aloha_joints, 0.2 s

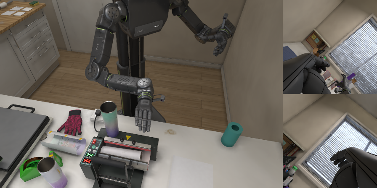R joints 28 36 -32 96 140 65 -103, 648 -361 399, 65 -47 -60, 49 -35 80, 81, tips 12 -11 103, 18 90 104, 3 89 106, -11 90 102, -24 87 86. L joints 28 35 -14 115 94 -50 60, 499 80 553, -19 -98 -2, -98 19 9, 81, tips 13 10 103, 18 -89 104, 3 -89 105, -11 -90 102, -24 -88 86. Torso joints 886. Camera 995 -604 994, -61 38 -70, 54 84 0
[0.488, 0.619, -0.252, 2.001, 1.632, -0.876, 1.039, 1.00, 0.013, 0.010, 0.103, 0.018, -0.089, 0.104, 0.003, -0.089, 0.105, -0.011, -0.090, 0.102, -0.024, -0.088, 0.086, 0.496, 0.634, -0.554, 1.670, 2.451, 1.142, -1.795, 1.00, 0.012, -0.011, 0.103, 0.018, 0.090, 0.104, 0.003, 0.089, 0.106, -0.011, 0.090, 0.102, -0.024, 0.087, 0.086, 0.886]

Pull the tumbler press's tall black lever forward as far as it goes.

[0.488, 0.619, -0.252, 2.001, 1.631, -0.875, 1.040, 1.00, 0.013, 0.010, 0.103, 0.018, -0.089, 0.104, 0.003, -0.089, 0.105, -0.011, -0.090, 0.102, -0.024, -0.088, 0.086, 0.470, 0.745, -0.538, 1.697, 2.539, 0.963, -1.774, 1.00, 0.012, -0.011, 0.103, 0.018, 0.090, 0.104, 0.003, 0.090, 0.106, -0.011, 0.090, 0.103, -0.024, 0.088, 0.085, 0.886]
